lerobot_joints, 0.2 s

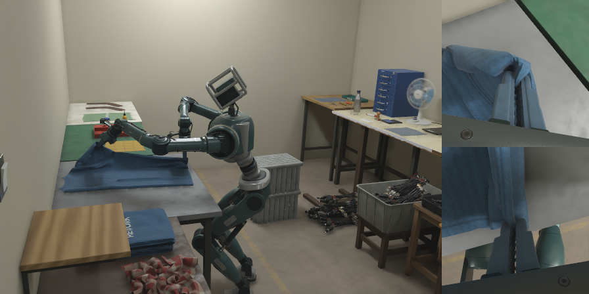R joints 108 8 -96 114 -74 80 -97, 289 41 862, -1 0 -100, 36 -93 -1, 4. L joints 89 25 -75 58 67 -55 18, 749 157 942, 72 -21 -66, -29 -96 -2, 5. Torso joints 246. Base. Camera -256 2297 1639, 14 -95 -29, -99 -15 2
{"right_j1.pos": 108.3, "right_j2.pos": 7.8, "right_j3.pos": -95.5, "right_j4.pos": 114.4, "right_j5.pos": -74.2, "right_j6.pos": 79.7, "right_j7.pos": -96.5, "right_grip.pos": 3, "left_j1.pos": 89.1, "left_j2.pos": 24.6, "left_j3.pos": -75.0, "left_j4.pos": 57.8, "left_j5.pos": 66.9, "left_j6.pos": -55.3, "left_j7.pos": 17.8, "left_grip.pos": 4, "t1.pos": 246.1, "forward.pos": 0.0, "left.pos": 0.0, "turn_left.pos": 0.0}

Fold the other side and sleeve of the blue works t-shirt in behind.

{"right_j1.pos": 108.1, "right_j2.pos": 8.7, "right_j3.pos": -95.8, "right_j4.pos": 115.0, "right_j5.pos": -74.5, "right_j6.pos": 79.6, "right_j7.pos": -96.9, "right_grip.pos": 2, "left_j1.pos": 89.0, "left_j2.pos": 24.5, "left_j3.pos": -75.1, "left_j4.pos": 57.7, "left_j5.pos": 66.8, "left_j6.pos": -55.2, "left_j7.pos": 17.9, "left_grip.pos": 2, "t1.pos": 246.1, "forward.pos": 0.0, "left.pos": 0.2, "turn_left.pos": 0.0}
